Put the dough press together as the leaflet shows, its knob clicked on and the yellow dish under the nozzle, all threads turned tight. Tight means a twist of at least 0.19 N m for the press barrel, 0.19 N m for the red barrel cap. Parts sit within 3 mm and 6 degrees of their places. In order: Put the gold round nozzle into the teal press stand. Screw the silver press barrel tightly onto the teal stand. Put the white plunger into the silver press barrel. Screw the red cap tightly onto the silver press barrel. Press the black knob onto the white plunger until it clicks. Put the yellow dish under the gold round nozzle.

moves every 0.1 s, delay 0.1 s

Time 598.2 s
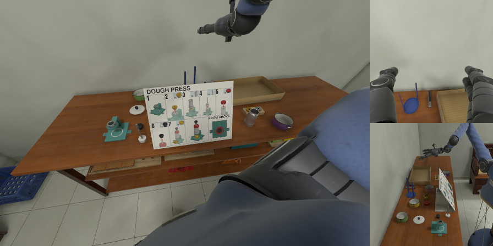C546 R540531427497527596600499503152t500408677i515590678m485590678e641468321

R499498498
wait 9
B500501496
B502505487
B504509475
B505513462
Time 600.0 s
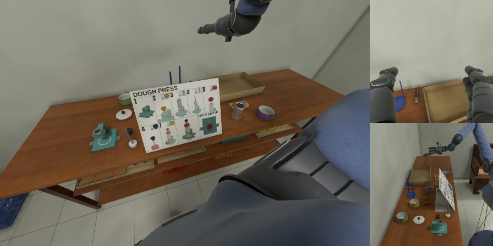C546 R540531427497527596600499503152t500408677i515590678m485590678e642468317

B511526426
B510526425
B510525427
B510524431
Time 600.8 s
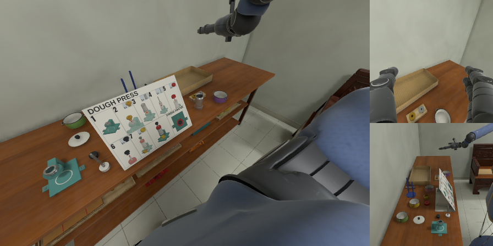C546 R540531428497527596600499504152t500408677i515590678m485590678e643469319

B503507480
hold
hold
hold
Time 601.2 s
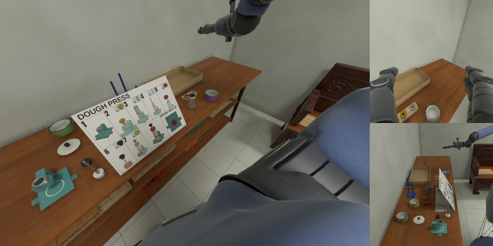C546 R540531428497527596600499504152t500408677i515590678m485590678e642469321

hold
hold
R499498498
R500499499
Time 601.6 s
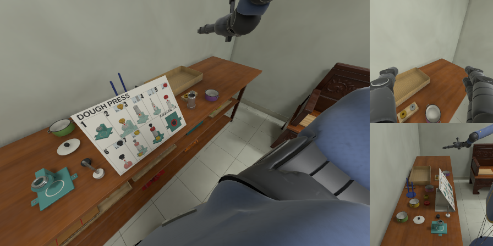C546 R540531427497527596600499503152t500408677i515590678m485590678e641468321

R501499499
R502499499500501501500
R503499498500501502500
R504499498500501502500
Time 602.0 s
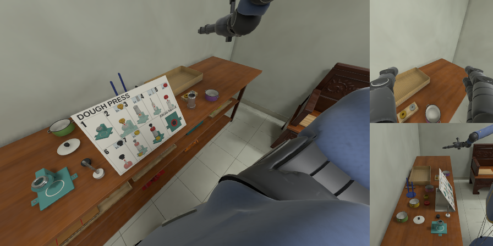C546 R541531428497527596600500503152t500408677i515590678m485590678e642469321

R506499499499501502500
R507499500499502502500e510511498
R507500500500502503500e509510497
R507500499500502503500
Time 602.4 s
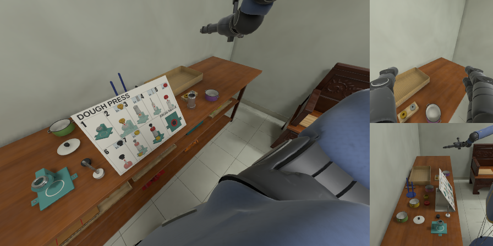C546 R544532428498528596600504501152t500408677i515590678m485590678e645471320

R509500499499502503500
R510501500499502504500
R511502500499503504500e513515498
R512502500499503504500e512513497
